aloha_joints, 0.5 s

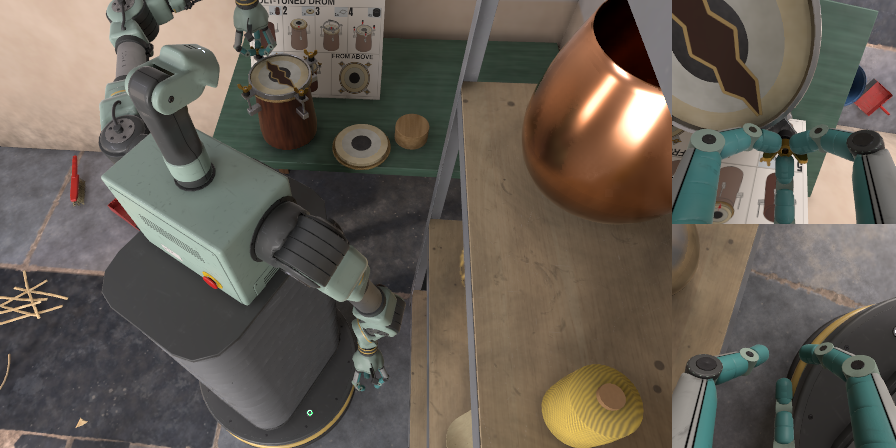R joints 17 20 -108 39 -135 47 117, 88 -314 333, -34 -25 -91, -28 95 -15, 36, tips 0 -26 146, 22 13 147, -22 13 147. L joints 98 50 -90 83 -126 119 151, 547 350 992, 0 -1 -100, -93 38 0, 12, tips 0 15 132, 12 -5 132, -12 -6 133. Torso joints 337. Base. Camera -223 -482 1839, 42 33 -85, 56 -83 -4
[1.708, 0.869, -1.573, 1.442, -2.194, 2.075, 2.630, 0.08, 0.000, 0.015, 0.132, 0.012, -0.005, 0.132, -0.012, -0.006, 0.133, 0.294, 0.344, -1.892, 0.683, -2.352, 0.817, 2.044, 0.25, 0.000, -0.026, 0.146, 0.022, 0.013, 0.147, -0.022, 0.013, 0.147, 0.337, 0.000, 0.000, 0.000]

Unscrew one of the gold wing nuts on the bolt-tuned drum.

[1.729, 0.874, -1.607, 1.445, -2.166, 2.044, 2.380, 0.15, 0.000, 0.021, 0.132, 0.017, -0.007, 0.133, -0.017, -0.009, 0.133, 0.294, 0.344, -1.892, 0.683, -2.353, 0.817, 2.044, 0.25, 0.000, -0.026, 0.147, 0.023, 0.013, 0.147, -0.022, 0.013, 0.147, 0.337, 0.000, 0.000, 0.000]
